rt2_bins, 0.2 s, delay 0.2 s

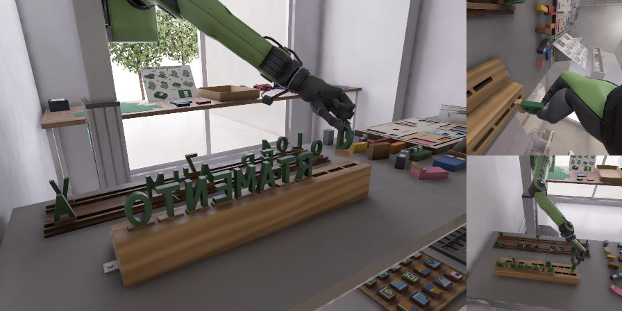R 313 -796 164, -13 -83 -54, 99 -4 -17, 2, tips 15 34 124, 16 57 126, 7 44 72, -10 41 63. Base. Camera -223 -1233 321, 46 83 -32, 87 -50 -3

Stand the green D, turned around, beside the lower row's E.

0 122 129 129 125 120 100 254 128 128 128 128 128 128 128 128 128 128 128 128 128 128 128
